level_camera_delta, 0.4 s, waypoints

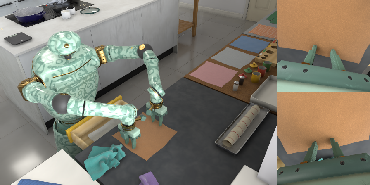R -99 940 833, -1 100 -1, 73 0 -68, 39. L 44 940 985, 0 100 0, -73 0 68, 40. Base. Camera 1734, -4 60 80, 100 6 0

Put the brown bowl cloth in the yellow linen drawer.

R500501500500500500490 L500502500500500500495 B500500500
